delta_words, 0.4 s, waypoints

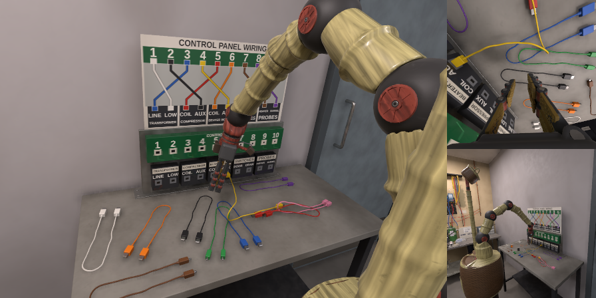R 12 499 821, -21 98 0, 1 1 -100, 30. Base. Camera 612, 3 40 92, 100 -8 0

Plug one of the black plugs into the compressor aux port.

R left 31 down 7 near 51 ccw 29
